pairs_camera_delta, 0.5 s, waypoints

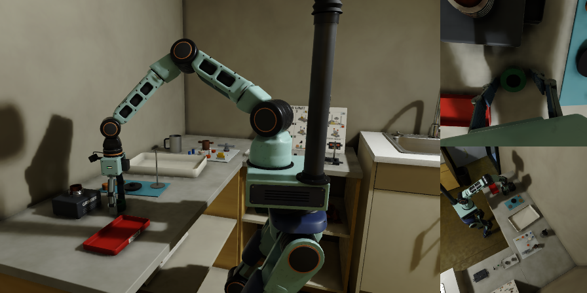R -370 207 1105, 0 97 24, -2 -24 97, 84. Camera 494, 1 -97 -24

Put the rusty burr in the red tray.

position x=-22 y=-85 z=-23 rotation rx=+0.5 ry=-3.3 rz=+13.2 grip=-22
